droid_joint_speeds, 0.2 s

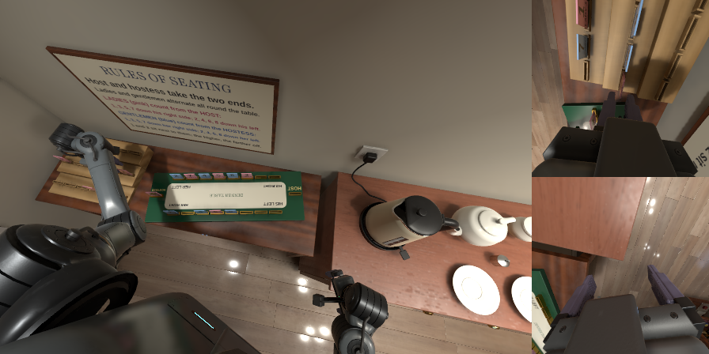R joints -28 13 -17 132 16 -102 49, 252 -203 936, 0 0 -100, -69 -73 0, 94. L joints 0 21 61 82 45 -105 5, 169 713 932, 0 -1 -100, 93 37 0, 20. Torso joints 566. Base. Camera 208 32 1674, 31 20 -93, 55 -84 0

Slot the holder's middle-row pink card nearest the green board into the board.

[0.01, 0.00, -0.01, -0.01, 0.00, 0.00, 0.01, 0.00, 0.09, 0.10, 0.05, -0.18, -0.05, 0.07, -0.03, 0.79, 0.000, 0.000, 0.000, 0.00]
